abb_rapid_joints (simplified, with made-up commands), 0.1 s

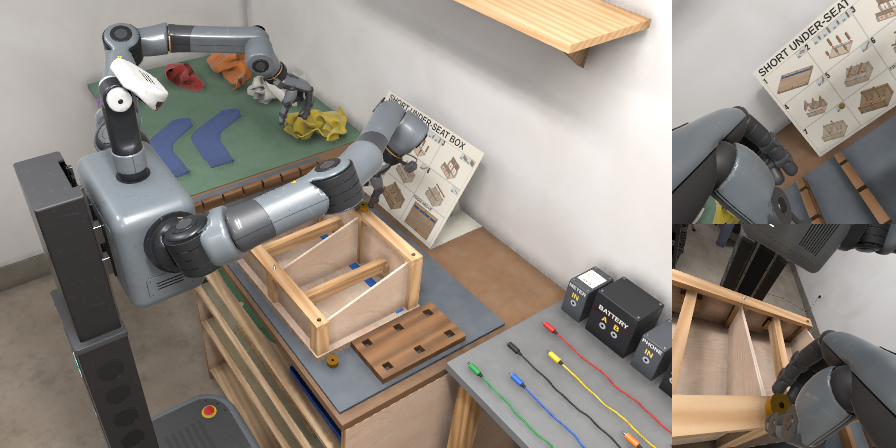R joints 103 44 -95 67 149 -97 -108, 563 -97 214, -1 -1 -100, -86 52 0, 19, tips 16 27 123, 25 63 125, 6 63 124, -13 41 58. L joints 121 89 -116 97 -83 52 -149, 600 277 275, 0 -1 -100, -100 -2 0, 54, tips 17 13 122, 24 -58 126, 6 -57 124, -12 -33 68. Torso joints 648. Base. Camera -204 -1165 1196, 42 66 -62, 84 -54 1
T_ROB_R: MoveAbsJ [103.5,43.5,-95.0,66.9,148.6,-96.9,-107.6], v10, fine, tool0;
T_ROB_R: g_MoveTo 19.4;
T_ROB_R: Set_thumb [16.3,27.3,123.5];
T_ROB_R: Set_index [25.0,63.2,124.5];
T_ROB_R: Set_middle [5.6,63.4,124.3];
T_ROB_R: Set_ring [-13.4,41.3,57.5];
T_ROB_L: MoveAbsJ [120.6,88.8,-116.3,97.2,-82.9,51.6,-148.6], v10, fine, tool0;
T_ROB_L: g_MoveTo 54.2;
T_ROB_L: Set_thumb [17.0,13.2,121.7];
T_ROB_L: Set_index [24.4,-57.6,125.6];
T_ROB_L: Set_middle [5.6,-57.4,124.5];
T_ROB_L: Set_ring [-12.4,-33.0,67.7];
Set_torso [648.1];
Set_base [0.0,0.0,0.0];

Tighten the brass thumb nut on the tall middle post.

T_ROB_R: MoveAbsJ [99.6,51.3,-88.9,75.4,145.9,-87.3,-91.4], v400, fine, tool0;
T_ROB_R: g_MoveTo 4.5;
T_ROB_R: Set_thumb [18.3,44.2,118.2];
T_ROB_R: Set_index [24.0,55.2,121.3];
T_ROB_R: Set_middle [5.6,56.0,121.4];
T_ROB_R: Set_ring [-13.3,41.4,57.3];
T_ROB_L: MoveAbsJ [120.7,88.9,-116.3,97.2,-82.9,51.7,-148.6], v10, fine, tool0;
T_ROB_L: g_MoveTo 54.1;
T_ROB_L: Set_thumb [16.9,12.8,121.8];
T_ROB_L: Set_index [24.4,-57.4,125.6];
T_ROB_L: Set_middle [5.6,-57.6,124.4];
T_ROB_L: Set_ring [-12.6,-33.6,68.1];
Set_torso [647.1];
